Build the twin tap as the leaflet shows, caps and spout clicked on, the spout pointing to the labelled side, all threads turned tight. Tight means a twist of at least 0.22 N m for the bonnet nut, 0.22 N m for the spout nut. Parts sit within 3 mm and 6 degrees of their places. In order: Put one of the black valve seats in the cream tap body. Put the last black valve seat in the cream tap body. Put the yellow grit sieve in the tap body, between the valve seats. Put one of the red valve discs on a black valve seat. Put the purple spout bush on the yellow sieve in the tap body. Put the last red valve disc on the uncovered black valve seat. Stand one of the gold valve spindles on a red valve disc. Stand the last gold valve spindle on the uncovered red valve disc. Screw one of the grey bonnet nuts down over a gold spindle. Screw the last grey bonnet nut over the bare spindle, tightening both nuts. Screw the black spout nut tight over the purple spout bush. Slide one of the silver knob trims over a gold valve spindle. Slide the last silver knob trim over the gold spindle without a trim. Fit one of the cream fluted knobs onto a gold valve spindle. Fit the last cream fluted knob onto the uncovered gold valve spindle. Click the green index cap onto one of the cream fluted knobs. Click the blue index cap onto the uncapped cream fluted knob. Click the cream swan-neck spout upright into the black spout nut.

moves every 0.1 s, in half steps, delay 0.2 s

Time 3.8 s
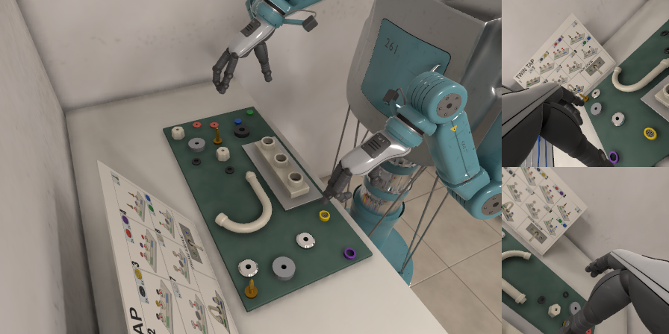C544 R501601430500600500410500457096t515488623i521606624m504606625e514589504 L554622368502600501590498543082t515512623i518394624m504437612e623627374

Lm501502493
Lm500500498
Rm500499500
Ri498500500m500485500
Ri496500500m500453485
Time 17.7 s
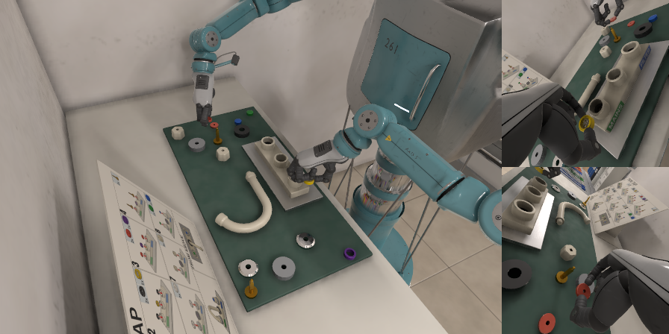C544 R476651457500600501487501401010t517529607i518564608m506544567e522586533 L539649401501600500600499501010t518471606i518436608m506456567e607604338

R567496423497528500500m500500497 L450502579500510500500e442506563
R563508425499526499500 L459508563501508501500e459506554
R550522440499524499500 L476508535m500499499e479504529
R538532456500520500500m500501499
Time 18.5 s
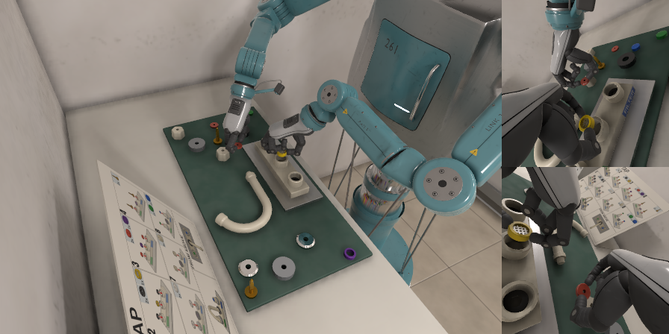C544 R496653433500600500458500409010t517529607i518564608m506545563e523595525 L526649421501600500600499492011t518471607i518436608m506455563e589607357

L500500500
hold
hold
R500500503
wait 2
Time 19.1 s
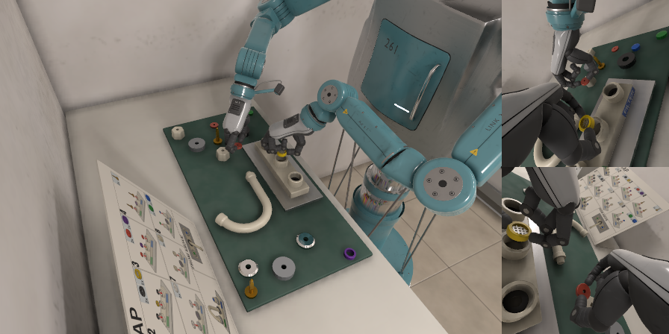C544 R496653433500600500458500409010t517529607i518564608m506545563e524595525 L526649421501600500600500492011t518471607i518436608m506455563e589607357

hold
L500510500499500501500
L500520500t500497499i501505498
L501520501497500500500t500499499i500502499
L500512500t500501500i500499500
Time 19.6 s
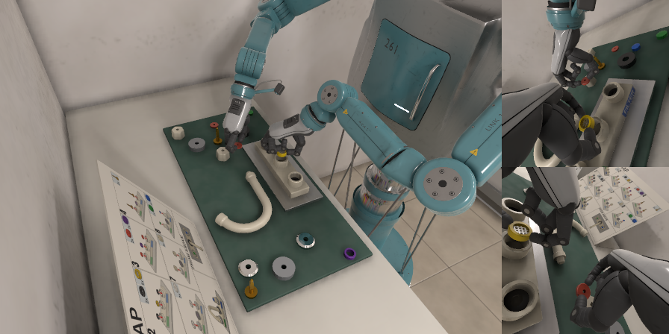C544 R496653433500600500458500409010t517529607i518564608m506545563e524595525 L526650421500600500600500492011t518471607i518436608m506455563e589607357

L500506500t500502500
Lt500503500i500498500
Lt500503500i500497500
R503500497 L500498500
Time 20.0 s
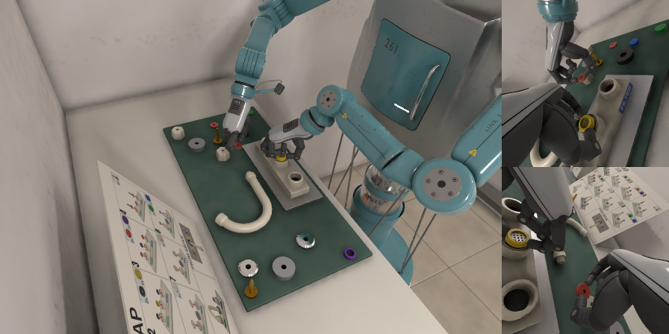C544 R496653433500600500458500409010t517529607i518564608m506545563e524595525 L526653421500600499600500492013t518472607i517435608m506455563e590608358

R521496484 L504488493500498500500t499504500i499493500m500501504
R544492467 L510476480500494500500m500501507
R564488450 L525478455500488500500i499496500m500502507
R574486443 L538488432500484500500i500499500m500500506
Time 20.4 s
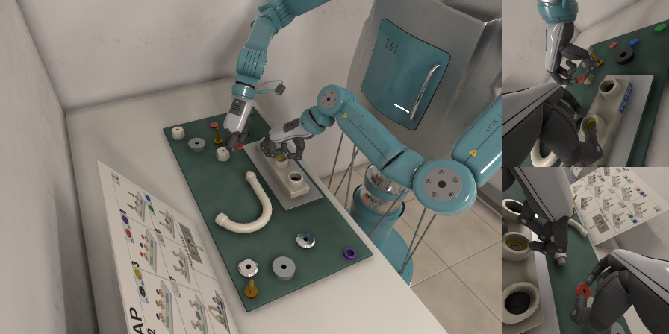C544 R497653433500600500458500409010t517529607i518564608m506545563e524596524 L526652421500600499600500492017t518475607i517432608m506455563e590608357

R579486440500500497500 L546498417500482500500m500500504e555494440
R579486440 L548504412500480500500i500501500m500499503e562490438
R579488440 L548510412500480500500e570488442
R578490441 L548514412500480500500m500500501e574486446
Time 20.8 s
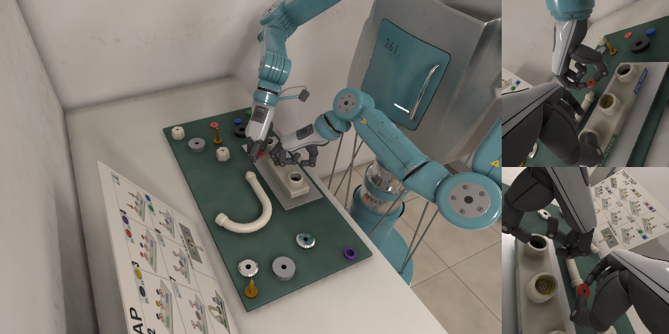C544 R513650421500600500458500409010t517529607i518564608m506545563e525602516 L533649408500600499600500503021t517478607i517427608m506457572e598607348

R569498449 L548516412500480500500m500500501e574480449
R553504459499498499500 L548518412500480500500
R530506476 L550520413501480499500
L547520413500480500500
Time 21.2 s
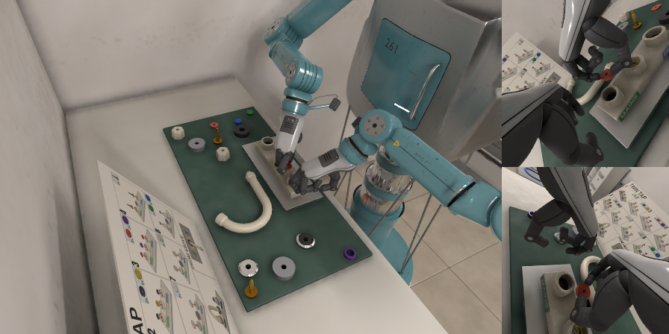C544 R529648408501600500458500409010t517529607i518564608m506545563e529608503 L544651389499600499598501518021t517478607i517428608m506457574e614604335

L547522413500480500500
R500500500 L546524417500480500500e562460470
L542528427500482500500
L531528442499486499500
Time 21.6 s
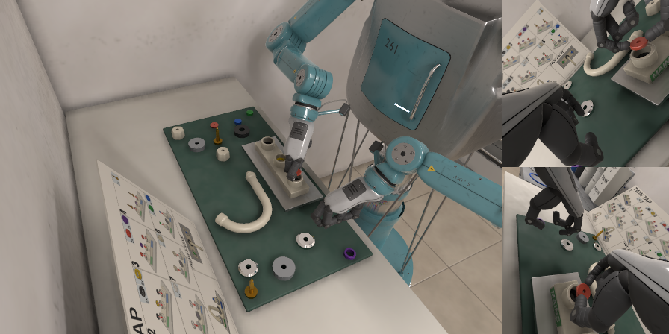C544 R533649405501600499458500409010t517529607i518564608m506545563e530610500 L553655372499600500595501531021t517478607i517428608m506456574e630597327

L517516467499492499500
L505506488500496500500
hold
hold
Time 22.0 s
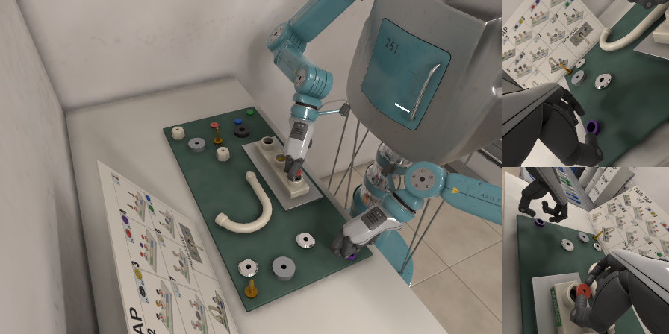C544 R533649405502600499458500409010t517529607i518564608m506545563e530610500 L561661358500600500591500542021t517478607i517428608m506456574e639592324

hold
hold
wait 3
R500510500 L499510501
R501520501t501505498i501496499 L499518501
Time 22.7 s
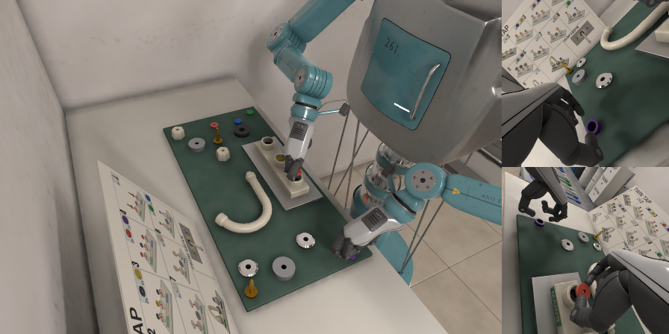C544 R533649405501600499458500409010t517529607i518564608m506545563e530610500 L561661358500600500590500543021t517478607i517428608m506456574e639592324

R503520500t500502499i500499500 L500522503
R501512499t500499500i500501500 L500518500t500497500i500503500
R500506500t500498500 L500512500t501495500i501505500
Rt500497500i500502500 L500506500i501505500
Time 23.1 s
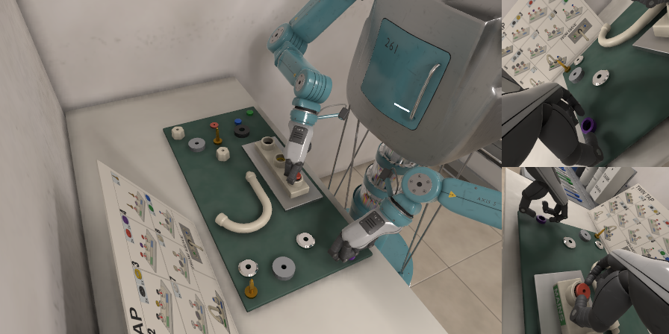C544 R533652405501600499458500409010t517529607i518564608m506545563e531611500 L561664358500600500591500543021t517478607i517428608m506456574e638594325

Rt500497500i500503500 Li501505500
R499498501500502500500m500500501 Lt500498500i500505500
R491490510500504500500t499495500i499506500m500499504 Li500505500
R480482525500508500500t499496500m500499507 Lt500502500i500501500
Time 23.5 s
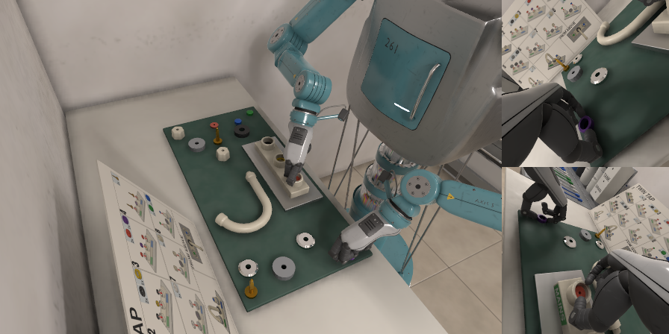C544 R533653405501600499458500409014t517526607i518566608m506545563e531611500 L561665358500600500591500543014t518474607i518434608m506456574e638594325

R462478547500514500500m500499507 L500500500t500500499i501502499m500500499
R445480566500520500500m500500506 L500498500t500497498i501503498m500500497
R434482578501522501500m500500504 L499490501t500495498i501505497
R430484582501522501500m500500503 L496478507500504500500m500500497
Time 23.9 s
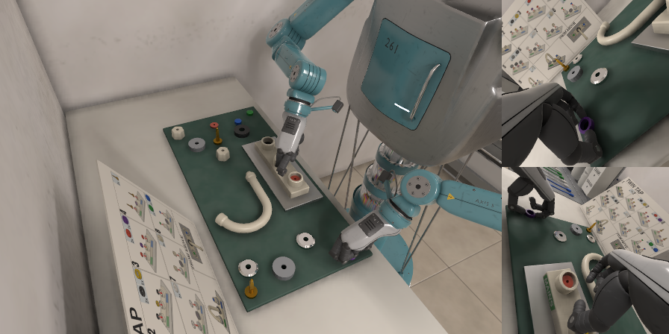C544 R527649413501600499451500413021t516521607i517572608m506543570e530609505 L561665358500600500591500543013t517474606i518436608m506456574e638594325

R429488584500524500500m500500502e493464575 L487468523500508500500t500495499i500506498m500500497
R429492584500524500500e496462572 L475464545500512500500i501507498m500500497
R429494584500524500500e500462568 L462464568500518500500t500496499i501506498m500500497
R429496584501524501500e506462565 L453468584499520499500t500499499i501505498m500500497
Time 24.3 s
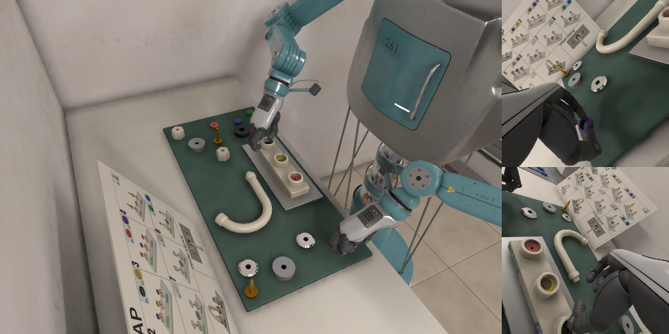C544 R512646430501600499437500423021t516521607i517572608m506543574e529603521 L559660362500600500592500539011t518472606i518436608m506456570e637594325

R430500582501524501500e508462559 L450472593499522499500m500500497
R431506584500524500500 L449474594500522500500e418530539
R431514584500524500500 L449478594501522501500t500498499m500499498e417526543
R431522581501522501500 L448482596500522500500e417524549
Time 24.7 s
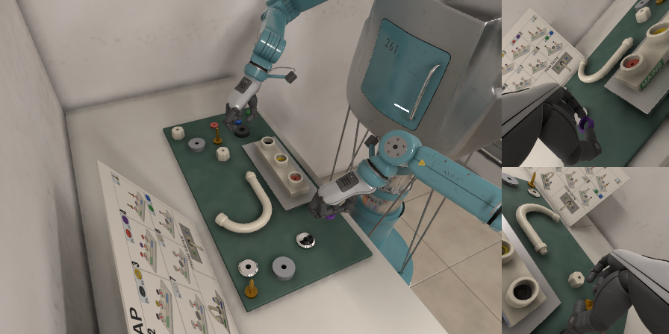C544 R499645446500600499426500433021t516521607i517572608m506543574e530595535 L550654377500600499596500527011t518472607i518436608m506456567e624601330

R434536578501522501500 L448484596500522500500e419522556
R439548572501524501500 L449486594500520500500e422514559
R458560551500522500500 L449488594500520500500
R476562529500518500500 L449490594501522501500
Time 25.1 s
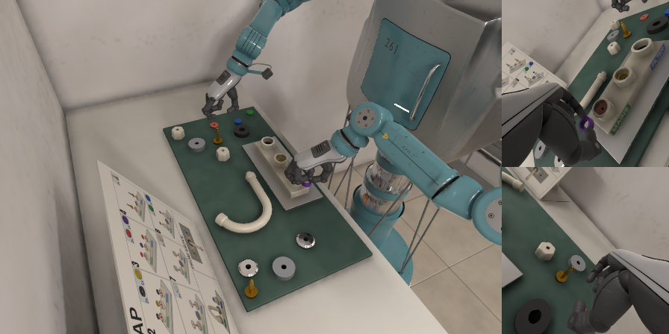C544 R483652465500600500414500449021t516521607i517572608m506543574e532589544 L538650400500600499600500509011t518472607i518436608m506455565e606606340

R489542512 L454498583503520500500m500500499
L463504567500516500500t499497498i501506497
L479504538
L493500513501502501500t499496498i501507497m500500499
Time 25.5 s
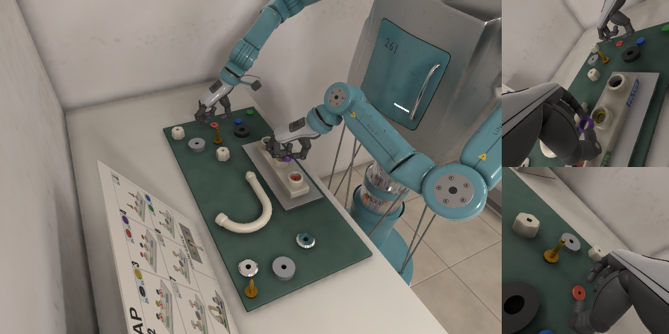C544 R478662471500600500409500458021t516521607i517572608m506543574e534592543 L527649419501600500600499494011t518472607i518436608m506455564e592607354

hold
hold
Lt500498499i501505498
Lt500500499i501504498m500500501
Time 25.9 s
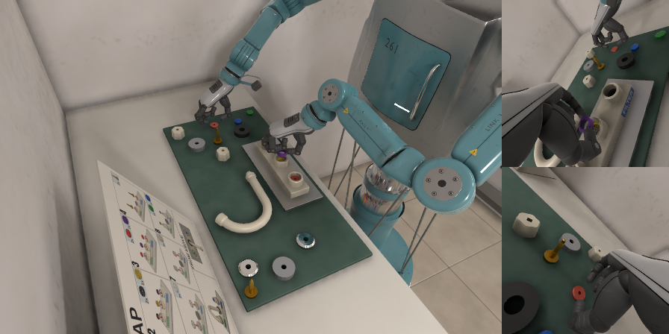C544 R478662471500600500409500458021t516521607i517572608m506543574e534592543 L526649422500600500600500492011t518472607i517436608m506455563e589607358

R500506500 L500506500m500500502
R499514499 L499518501497500500500m500500503
R497520500501500501500 L499522501494500500500t500499500i500502499m500500501e495500506
R497520500 L500516503t500499500i500500501m500500498
R500516500t501506500i501495500 L500510500t500501500i500499500
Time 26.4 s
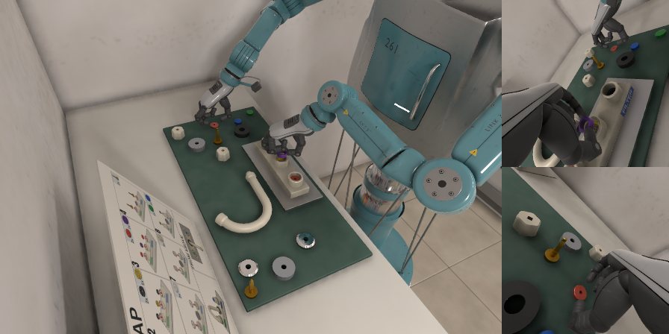C544 R478663471500600500409500458021t516521607i517572608m506543574e535593542 L526651422500600499600500492012t518472606i518436608m506455565e589608358

R500508500 Lt500502500i500498500
Lt500503500i500497500
Ri500495500 Lt499503500i499496500
Ri500495500 L497498492t499504500i499494501
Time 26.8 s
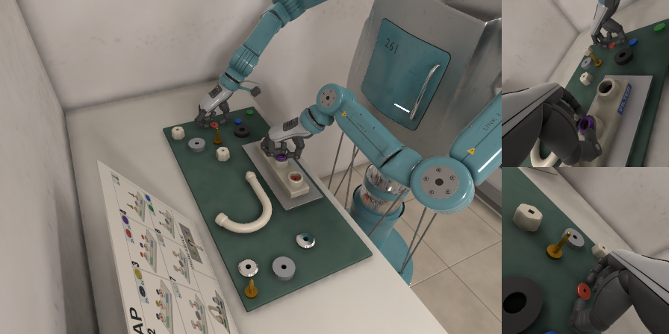C544 R477666471499600500409499458016t517525607i517569608m506543574e535595541 L526653422500600498600500492013t518473607i518435608m506455563e589608359

Ri500495500 L495490479500498500500t500502500i499494501
Rt500503499i500495500 L490484455501496501500
Rt500500499i500499500 L483486430501494501500t500499500i500499500m500501505
R503500500t500502499i500498499m500500499 L478490409500490503500t500495500i501506499m500501511
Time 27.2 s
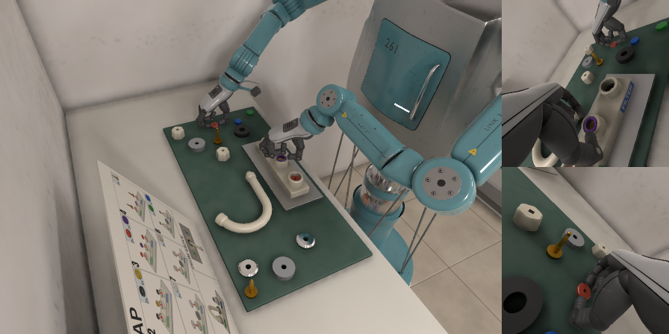C544 R477666471499600500409500458012t517526607i518564608m506543574e535595541 L525652420500600497600500492020t517477607i517430608m506455563e589607357

R503490500t500503499i500497499m500500497 L477492400500490503500
R506474497t500503499 L477494398500490503500e527474444
R512458490t501504499i501496499m500500497 L477496395500490503500t500498500e526470448
R529450478i501494498m500500497 L476496396500488503500i500501500
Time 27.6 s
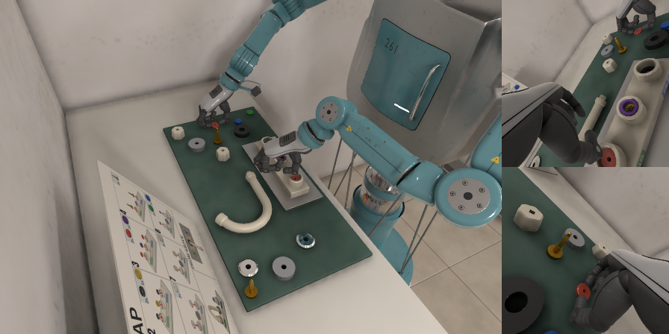C544 R478665471500600501409500458010t517528606i518563608m506543573e535594542 L521650402498600498600502498014t517474607i518433608m506457572e594604347

R549448461t500505498m500500497 L477496398502488504500t500498500
R564454448t500506498i501493497m500500497 L477498395502490504500t500501499i500503499
R572464442 L477500395500490503500t500499500i500501500
R577476440t500506497m500500497 L477500398500490503500t500499499i500502499
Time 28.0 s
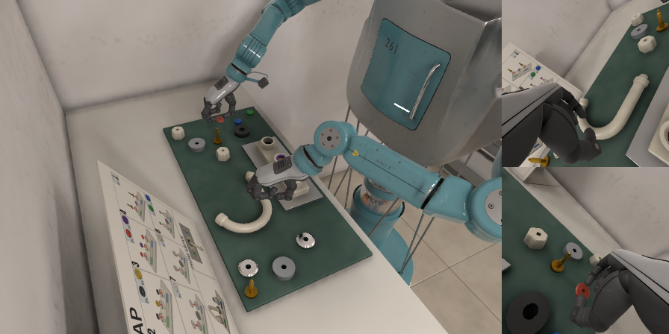C544 R482657467499600500409500458010t518528607i518563608m506544570e534593543 L517649383496600498600504506011t517472607i518435608m506456574e600598337

R578484439e498536460 L477500398500490503500t500499500i500499500
R578490439 L477502398500490503500
R577494437m500501498 L476502396500490503500i500499501e502476483
R572502442 L479506405500490503500
